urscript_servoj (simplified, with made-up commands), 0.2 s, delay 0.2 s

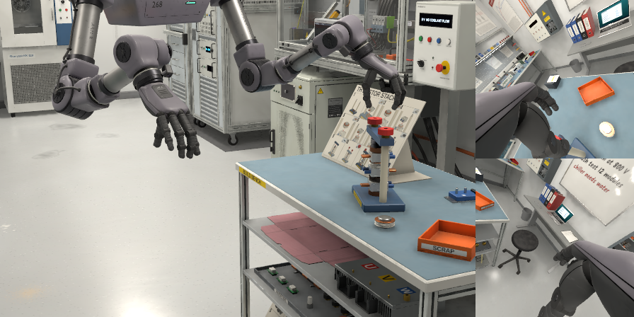R joints 7 24 114 21 -83 10, 502 -368 313, 0 0 -100, 100 0 0, 96, tips 15 -12 123, 26 105 124, 5 106 125, -16 106 122, -40 102 103. L joints 23 -2 97 -16 -85 21, 577 304 323, 0 0 -100, -91 -42 0, 54, tips 15 -13 124, 24 -81 125, 5 -82 125, -11 -40 66, -27 -38 60. Torso joints 711. Base. Camera 1616 -1283 657, -69 68 -25, 71 71 -1
right: servoj([0.1261, 0.4123, 1.9963, 0.3589, -1.4465, 0.1673])
right: rq_move(0)
right: set_thumb([0.015, -0.012, 0.123])
right: set_index([0.026, 0.105, 0.124])
right: set_middle([0.005, 0.106, 0.125])
right: set_ring([-0.016, 0.106, 0.122])
right: set_little([-0.040, 0.102, 0.103])
left: servoj([0.3969, -0.0287, 1.6914, -0.2859, -1.4907, 0.3660])
left: rq_move(112)
left: set_thumb([0.015, -0.013, 0.124])
left: set_index([0.024, -0.081, 0.125])
left: set_middle([0.005, -0.082, 0.125])
left: set_ring([-0.011, -0.040, 0.066])
left: set_little([-0.027, -0.038, 0.060])
set_torso([0.711])
set_base([0.000, 0.000, 0.0000])

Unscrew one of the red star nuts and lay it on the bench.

right: servoj([0.1270, 0.4123, 1.9955, 0.3577, -1.4465, 0.1665])
left: servoj([0.2812, 0.2845, 1.7310, 0.3313, -1.3603, -0.0407])
left: set_thumb([0.015, -0.012, 0.124])
left: set_index([0.023, -0.081, 0.125])
left: set_middle([0.005, -0.081, 0.125])
left: set_ring([-0.011, -0.041, 0.066])
left: set_little([-0.027, -0.037, 0.059])
set_base([0.000, 0.000, -0.0001])
